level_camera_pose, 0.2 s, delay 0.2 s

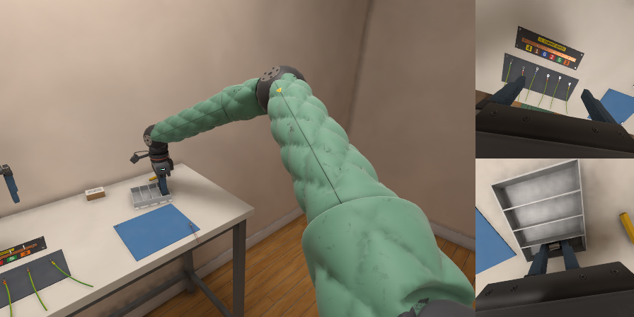R -281 506 871, 0 100 0, -45 0 89, 27. L -584 347 506, 0 100 0, 66 0 75, 110. Camera 526, 0 40 92, 100 -1 0
R430627468500600500455500589027 L354587376500600500566500575110

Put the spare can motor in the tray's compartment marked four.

R430628468500600500455500589042
